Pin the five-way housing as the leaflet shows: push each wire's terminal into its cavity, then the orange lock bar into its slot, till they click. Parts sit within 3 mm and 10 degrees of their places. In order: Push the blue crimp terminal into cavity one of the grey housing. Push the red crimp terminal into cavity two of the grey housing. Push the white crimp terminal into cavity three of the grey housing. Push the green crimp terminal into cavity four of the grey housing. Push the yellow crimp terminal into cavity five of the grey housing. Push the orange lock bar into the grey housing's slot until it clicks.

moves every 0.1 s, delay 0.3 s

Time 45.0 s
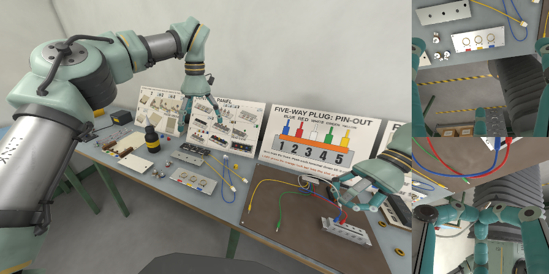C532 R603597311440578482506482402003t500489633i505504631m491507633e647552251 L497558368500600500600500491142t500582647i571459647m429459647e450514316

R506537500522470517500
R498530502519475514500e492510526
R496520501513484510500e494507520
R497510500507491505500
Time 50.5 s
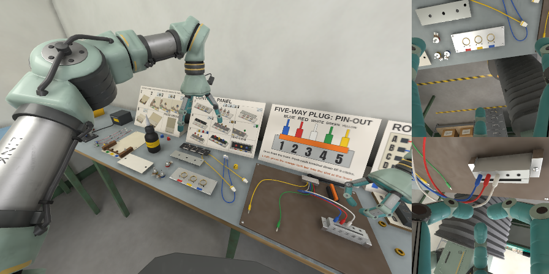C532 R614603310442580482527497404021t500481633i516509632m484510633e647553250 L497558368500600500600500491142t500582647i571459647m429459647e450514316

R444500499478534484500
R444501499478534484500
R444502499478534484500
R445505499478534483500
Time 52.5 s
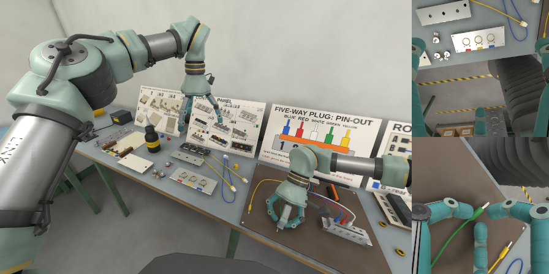C532 R566629312469585457405474517021t500481633i516509632m484509633e628556287 L497558368500600500600500491142t500582647i571459647m429459647e451514316

Rt500504500i496498500m503498500
Rt500505500m504497500
Rt500505500i496498500
Rt500504500i496498500m504497500
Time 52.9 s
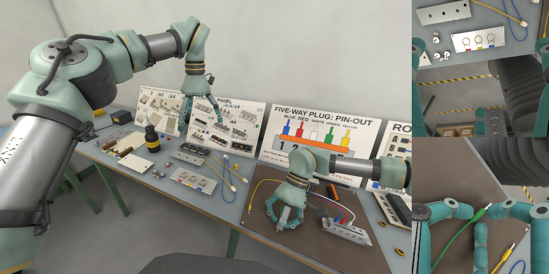C532 R566630312469585457405474517020t500482632i516509632m485510632e628557287 L497558368500600500600500491142t500582647i571459647m429459647e451514316

Rt500504500i496498500m504497500
R500496499t500504500i496497500m504497500
R500492499t500499500i496497500m500499500
R500488500i496497500
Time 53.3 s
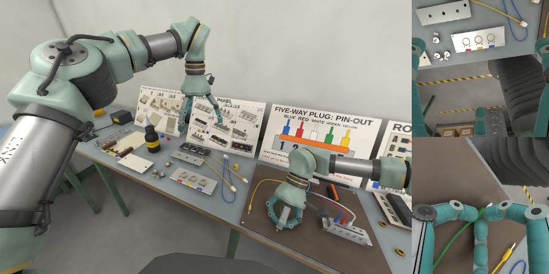C532 R566630312469585457405474517008t500488632i511506633m489507632e628557287 L497558368500600500600500491142t500582647i571459647m429459647e451514316

R500485501t500501499i498499500m501499499
R500483501t500504498i498499497m504497497
R500483501t500505497i497499496m506496496
R500487501
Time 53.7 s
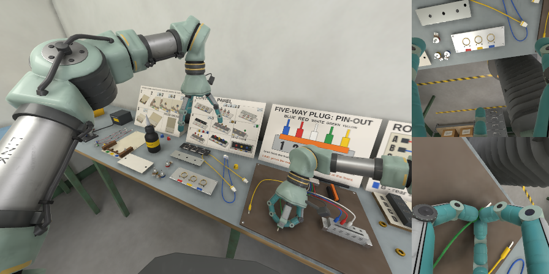C532 R567629312469585457405474517004t500488633i506503633m490506633e628556287 L497558368500600500600500491142t500582647i571459647m429459647e451514316

R500492500t500504498i499500500m505496497
Rt500503498i501500501m503496497
hold
R499498499m503495497
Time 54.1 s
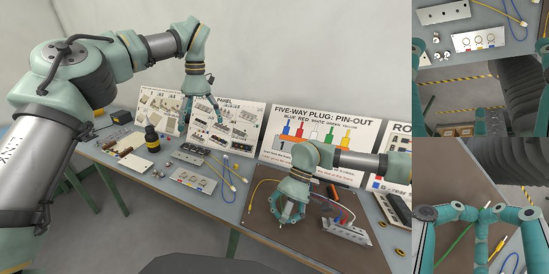C532 R567624313469585457405474517002t500489633i505503630m491507633e629554286 L497558368500600500600500491142t500582647i571459647m429459647e451514316

Ri500501501
hold
hold
hold
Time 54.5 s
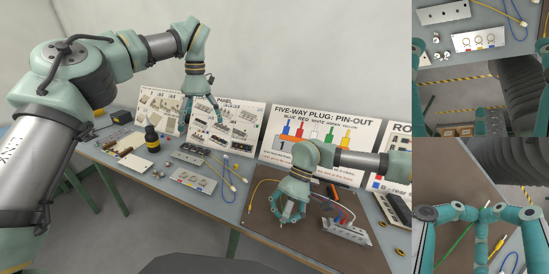C532 R567624313469585457405474517003t500489633i506503631m491506633e629553286 L497558368500600500600500491142t500582647i571459647m429459647e451514316

hold
hold
R499492499504495503500
R500485500509489506500t500504498i499500500
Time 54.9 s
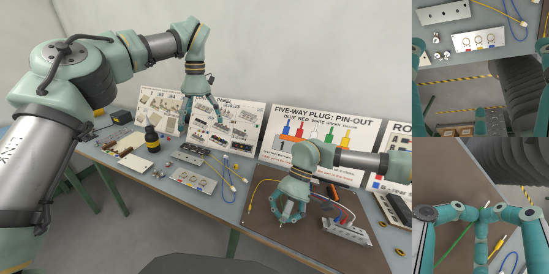C532 R567624313469585457405474517003t500489633i506504632m491506633e629553286 L497558368500600500600500491142t500582647i571459647m429459647e451514316

R500474501515480511500
R501465501520473515500
R505454501523468518500t500504497i499499500m504495496
R511448500524466519500
R522448498524465519500i499499499m505495495
